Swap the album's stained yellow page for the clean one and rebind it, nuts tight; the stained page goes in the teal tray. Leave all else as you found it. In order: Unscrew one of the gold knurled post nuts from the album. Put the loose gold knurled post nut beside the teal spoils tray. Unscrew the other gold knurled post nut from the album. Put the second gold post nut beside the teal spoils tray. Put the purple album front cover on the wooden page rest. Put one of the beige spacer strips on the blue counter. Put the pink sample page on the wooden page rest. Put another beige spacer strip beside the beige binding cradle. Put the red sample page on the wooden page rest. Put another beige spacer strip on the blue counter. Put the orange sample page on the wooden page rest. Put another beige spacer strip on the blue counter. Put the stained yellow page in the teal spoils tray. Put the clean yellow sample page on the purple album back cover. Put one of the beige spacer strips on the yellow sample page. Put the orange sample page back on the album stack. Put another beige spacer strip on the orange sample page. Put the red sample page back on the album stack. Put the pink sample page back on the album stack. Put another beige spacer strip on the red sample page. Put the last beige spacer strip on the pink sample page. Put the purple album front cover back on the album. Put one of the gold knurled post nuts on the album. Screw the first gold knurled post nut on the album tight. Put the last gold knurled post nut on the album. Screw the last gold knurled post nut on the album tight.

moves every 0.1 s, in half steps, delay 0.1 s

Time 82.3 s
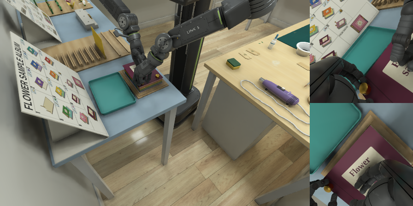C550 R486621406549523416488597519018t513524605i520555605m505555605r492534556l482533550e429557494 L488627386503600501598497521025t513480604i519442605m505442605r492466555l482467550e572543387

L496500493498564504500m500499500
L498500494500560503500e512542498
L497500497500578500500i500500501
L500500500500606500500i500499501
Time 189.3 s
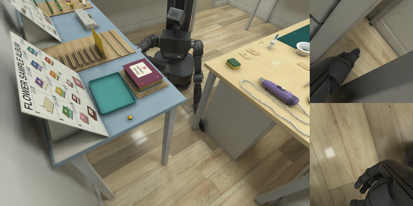C550 R545776525572557461450582527018t513524605i520555605m505555605r492534556l482533550e461702552 L593822452437511423426462555025t547413562i522380581m504371586r485379582l467397571e608783567

hold
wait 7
L492498499500508494500
L484500500502516490500
L486500502502516490500
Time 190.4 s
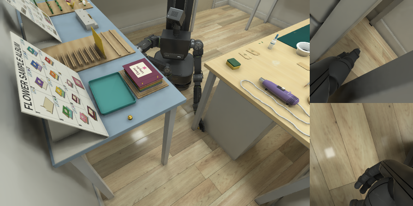C550 R545776525572557461450582527018t513524605i520555605m505555605r492534556l482533550e461702552 L593822452437512423426462555025t547413562i522380581m504371586r485379582l467397571e608782567

L493500504
L497502505
L497502508
L495502512
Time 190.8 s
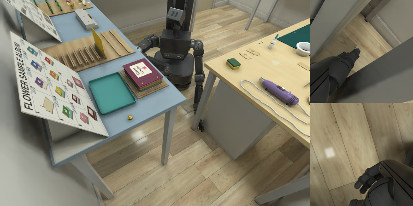C550 R545776525572557461450582527018t513524605i520555605m505555605r492534556l482533550e461702552 L591822452432515428428464560025t547413562i522380581m504371586r485379582l467397571e612781566

L493500516
L493500522500502500500
L494500524e505512525
L492498525e506512526
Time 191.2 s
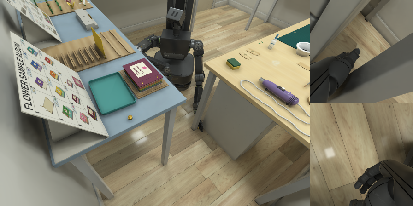C550 R545776525572557461450582527018t513524605i520555605m505555605r492534556l482533550e461702552 L590823454432515428428464560025t547413562i522380581m504371586r485379582l467397571e612782569

L492498528500504500500l499501501e505512527
L492498528e508510528
L494500526
L494500518l499501501
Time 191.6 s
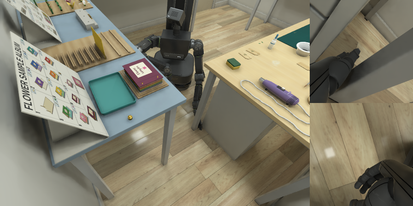C550 R545776525572557461450582527018t513524605i520555605m505555605r492534556l482533550e461702552 L589823459431516429429464561025t547413562i522380581m504371586r485379582l467398572e614784573

L496500511
hold
hold
Ll499500500
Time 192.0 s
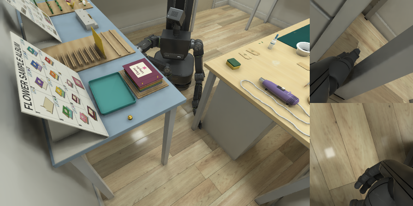C550 R545776525572557461450582527018t513524605i520555605m505555605r492534556l482533550e461702552 L588823461431516430430464561025t547413562i522380581m504371586r485379582l467398573e614785575

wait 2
Ll498499500e510496497
L500498500
L501498502l498498498e519494494
L498498507l498497496e517496501
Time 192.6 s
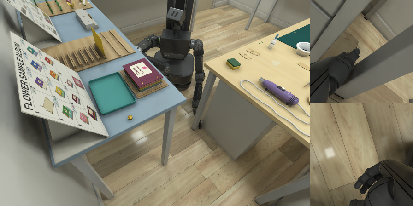C550 R545776525572557461450582527018t513524605i520555605m505555605r492534556l482533550e461702552 L588823461431516430430464561025t547413562i522380581m504371586r485379582l467397573e616785575

L497498515l498498497
L494500524
L492500528
L492500531l498499499
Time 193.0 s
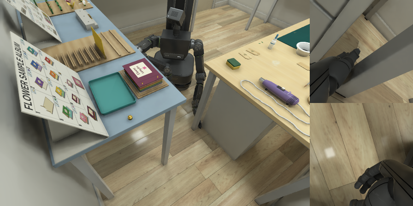C550 R545776525572557461450582527018t513524605i520555605m505555605r492534556l482533550e461702552 L588823463431516430430464561025t547413562i522380581m504371586r485379582l466395570e617785576

L492498531
L492498531
L492498531l499501501e512504524
L493498529l499501501
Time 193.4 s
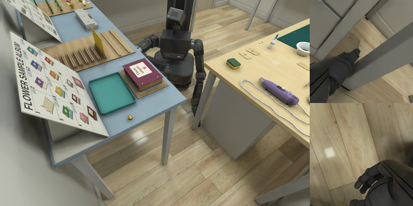C550 R545776525572557461450582527018t513524605i520555605m505555605r492534556l482533550e461702552 L586823467431516430429464561025t547413562i522380581m504371586r485379582l466395570e618786581

L492498528
L494500524l499501500
L494498518l499500499
L498494513
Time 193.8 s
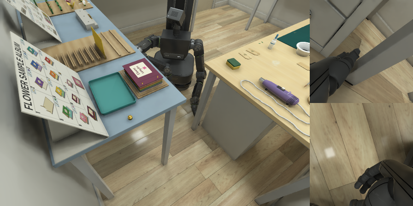C550 R545776525572557461450582527018t513524605i520555605m505555605r492534556l482533550e461702552 L585823472431516430429464561025t547413562i522380581m504371586r485379582l466397572e620787585

L498486507
L500472503l499498497
L500464500l500498497e521494500
L500468500e516494500
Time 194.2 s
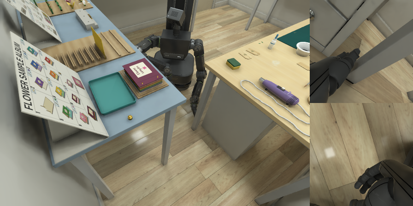C550 R545776525572557461450582527018t513524605i520555605m505555605r492534556l482533550e461702552 L585821473431516429429464561025t547413562i522380581m504371586r485379582l466398574e623786586

Le507498502
Ll500498498
hold
Ll500498497
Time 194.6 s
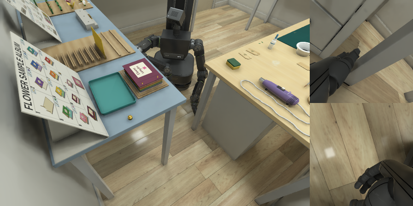C550 R545776525572557461450582527018t513524605i520555605m505555605r492534556l482533550e461702552 L585818473431516430430464561025t547413562i522380581m504371586r485379582l466398573e624786586

hold
L495488512
L489470533e507504533
L485456550500504497500e516502547
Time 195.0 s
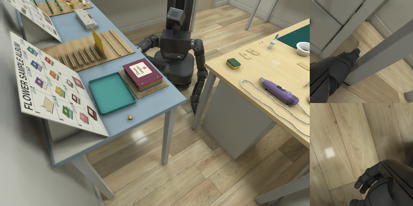C550 R545776525572557461450582527018t513524605i520555605m505555605r492534556l482533550e461702552 L585817474431516430430464561025t547413562i522380581m504371586r485379582l467398573e624786586

L487450556502506490500e530496545
L492458552506514476500e558480522
L497470542512522461500
L501486536517530446500
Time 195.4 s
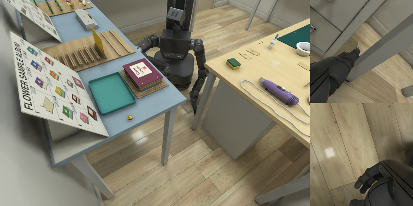C550 R545776525572557461450582527018t513524605i520555605m505555605r492534556l482533550e461702552 L583810483429522433430468563025t547413562i522380581m504371586r485379582l467398573e632784593

L509500526524538432500
L514510522527542424500
L517514517529544420500
L518516518529546417500
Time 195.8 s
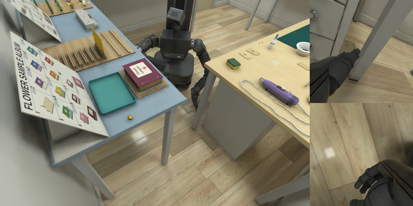C550 R545776525572557461450582527018t513524605i520555605m505555605r492534556l482533550e461702552 L583811488432555451434484574025t547413562i522380581m504371586r485379582l467397573e646773582

L519516516530546414500e532434420
L517516517530546414500e513446423
L514516517531546416500l500499499
L511516517529546417500e484466429
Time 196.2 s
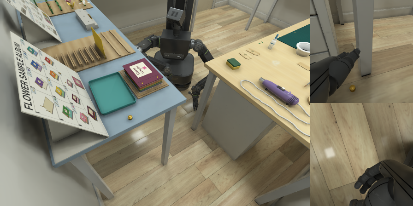C550 R545776525572557461450582527018t513524605i520555605m505555605r492534556l482533550e461702552 L586815491452584474448497585025t547413562i522380581m504371586r485379582l467397572e649765573

L510518515529544417500l500499498e473476434
L509514513524538430500
L506508508516524454500
Ll500499499
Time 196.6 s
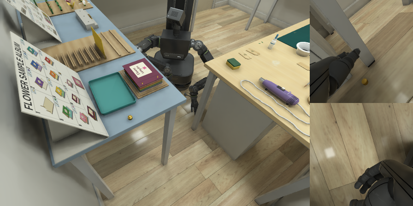C550 R545776525572557461450582527018t513524605i520555605m505555605r492534556l482533550e461702552 L589818494490599496469501595025t547413562i522380581m504371586r485379582l467397572e646761563

L501500502
Ll499498498
Ll499499498
hold
Lt509506504i500504505m500502502r500501501
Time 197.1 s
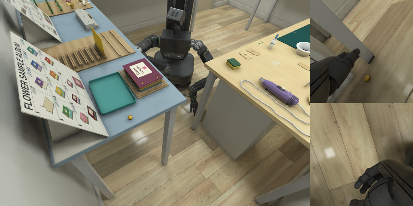C550 R545776525572557461450582527018t513524605i520555605m505555605r492534556l482533550e461702552 L590819495500600500474500597025t547413562i522380581m504371586r485379582l466397572e645761561

Lt519527517i499512513m501511509r500516512l501506505
Lt512552532i499519517m501521515r503559516l505535515
Lt483571537i498525517m501531515r506582488l513563499
Lt451572525m501528510r506564459l514559472
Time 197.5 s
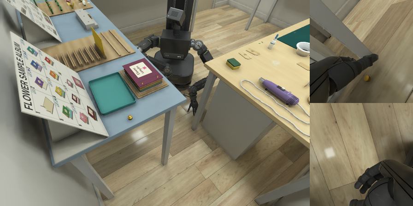C550 R545776525572557461450582527018t513524605i520555605m505555605r492534556l482533550e461702552 L590819495500600500474500597045t564449586i521395596m504387598r487420600l471421588e645761561

Lt455547510i499512506l504533464
Lt472525499l504506478
Lt489510497l503500494
Lt495498500i500503501m500503500l502499497
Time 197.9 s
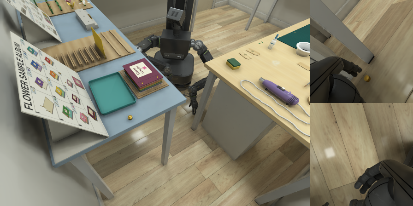C550 R545776525572557461450582527018t513524605i520555605m505555605r492534556l482533550e461702552 L590819495500600500474500597081t516508604i520411604m505410605r492466557l480467553e645761561

L503502495500498500500t498489501i500508501m500508500r500500499
L505508488500494500500t499485501i500512501m500512500l501500498
L507512484500492500500t500488500m500512500
L507512481500492500500t500491499i500505498m500512500
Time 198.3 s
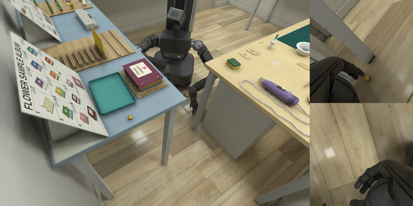C550 R545776525572557461450582527018t513524605i520555605m505555605r492534556l482533550e461702552 L590820493500600500472500596059t513495605i520424607m505422605r492466555l482467550e644761560

L509512479500492500500t500489500i500506499m500512500
L507512481500492500500t500487500i500510500m500512500
L507512481499492498500t500495500i500512500m500512500
L507512481499492498500t500497500i500511500m500505500
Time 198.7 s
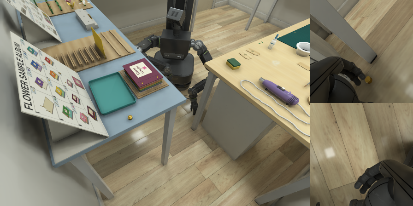C550 R545776525572557461450582527018t513524605i520555605m505555605r492534556l482533550e461702552 L592822490500600500468500595034t513483605i520434606m505437605r492466555l482467550e642762559

L509512479499490498500t500497500i500505500m500504500
L509512479500490500500t500499500
L509512479500490500500t501494499i500503499m500505499r500500499l500500499
L510512481500492500500t500499500i500502500m500501500r499500500l500500499
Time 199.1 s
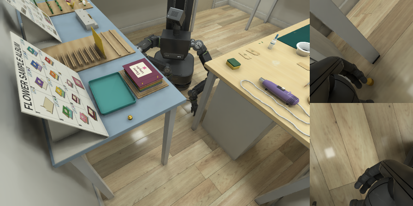C550 R545776525572557461450582527018t513524605i520555605m505555605r492534556l482533550e461702552 L593824487500600500464500593028t513481605i520440606m505441605r492466555l482467550e640763559

L510512481498492501500t500494499i500504499m500502499r500500499
L507512481498492501500t500501500i501500500m500499500r500500501l500500501
L507512481t500501500
L509512479499494498500i500499500
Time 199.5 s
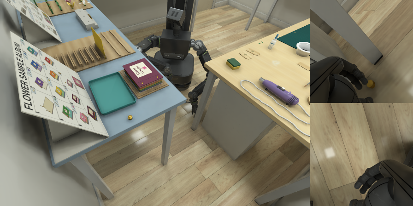C550 R545776525572557461450582527018t513524605i520555605m505555605r492534556l482533550e461702552 L594827484499600500459500591023t513478604i520442605m505443605r492466555l482467550e638764558

L509510479
L509510479
L509510479
L510512481
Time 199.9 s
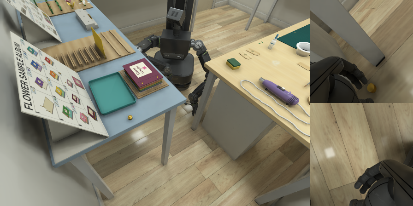C550 R545776525572557461450582527018t513524605i520555605m505555605r492534556l482533550e461702552 L596829480500600500458500591025t513479604i520442605m505442605r492466556l482467551e635765556

L509512479
L507510481
L507506486
hold
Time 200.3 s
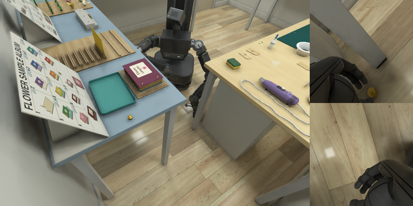C550 R545776525572557461450582527018t513524605i520555605m505555605r492534556l482533550e461702552 L597831477500600500457500591025t513479604i520442605m505442605r492466556l482467551e634765555

hold
hold
L500500500
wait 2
L502516496
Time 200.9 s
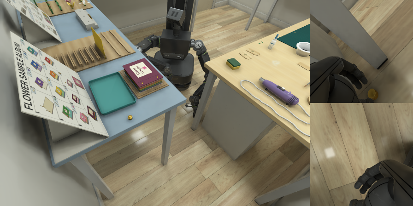C550 R545776525572557461450582527018t513524605i520555605m505555605r492534556l482533550e461702552 L598831477500600500457500591025t513479604i520442605m505442605r492466556l482467551e633765555

L503534495
L503540495
L500532497
L502522499500500500500
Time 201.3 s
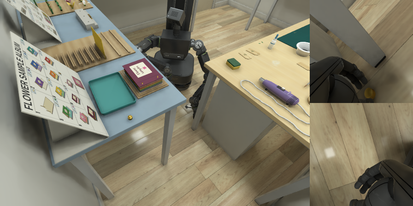C550 R545776525572557461450582527018t513524605i520555605m505555605r492534556l482533550e461702552 L598835476500600500457500591025t513479604i520442605m505442605r492466556l482467551e631766555

L500514500
L500508500
hold
hold
